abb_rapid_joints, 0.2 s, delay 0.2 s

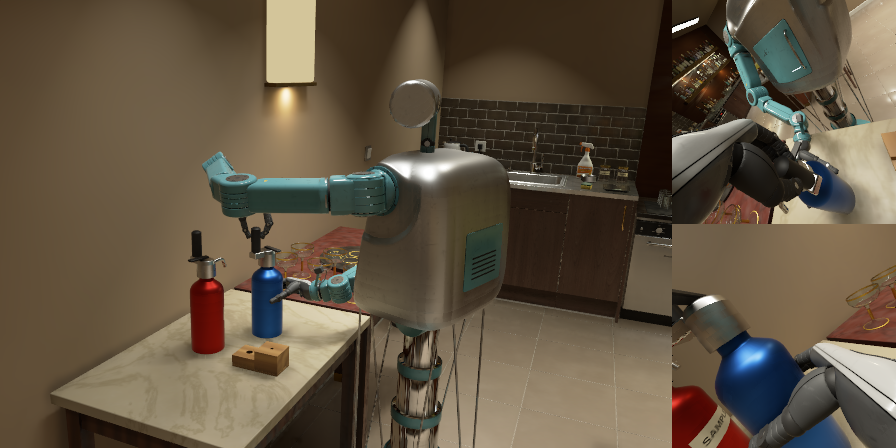R joints 37 -1 -91 65 125 47 9, 454 171 984, 39 89 -24, 92 -40 0, 90, tips 16 -7 124, 21 99 126, 4 97 127. L joints 86 42 -79 74 121 -95 -88, 457 219 1186, 1 1 -100, 54 84 1, 24, tips 17 -28 124, 24 -68 125, 6 -67 125. Torso joints 478. Base. Camera -865 1312 1668, 65 -71 -25, -73 -68 3
T_ROB_R: MoveAbsJ [37.3,-1.0,-91.4,65.2,124.7,46.8,8.7], vmax, fine, tool0;
T_ROB_R: g_MoveTo 90.4;
T_ROB_R: Set_thumb [16.0,-7.5,124.2];
T_ROB_R: Set_index [21.4,99.1,126.2];
T_ROB_R: Set_middle [4.2,96.9,126.9];
T_ROB_L: MoveAbsJ [85.9,41.7,-79.2,74.1,120.7,-94.9,-87.8], vmax, fine, tool0;
T_ROB_L: g_MoveTo 23.9;
T_ROB_L: Set_thumb [17.2,-28.3,123.8];
T_ROB_L: Set_index [24.1,-67.5,125.2];
T_ROB_L: Set_middle [5.8,-66.9,124.9];
Set_torso [477.6];
Set_base [0.0,0.0,0.0];

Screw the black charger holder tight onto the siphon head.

T_ROB_R: MoveAbsJ [37.3,-1.0,-91.5,64.7,124.5,46.6,9.1], vmax, fine, tool0;
T_ROB_R: g_MoveTo 75.4;
T_ROB_R: Set_thumb [12.6,28.5,126.3];
T_ROB_R: Set_index [20.5,78.7,129.0];
T_ROB_R: Set_middle [4.6,78.5,126.3];
T_ROB_L: MoveAbsJ [85.7,59.1,-81.1,100.8,107.0,-62.5,-33.6], vmax, fine, tool0;
T_ROB_L: g_MoveTo 27.1;
T_ROB_L: Set_thumb [16.5,-26.6,123.8];
T_ROB_L: Set_index [24.0,-68.8,125.1];
T_ROB_L: Set_middle [5.7,-68.2,124.9];
Set_base [0.0,0.1,0.0];
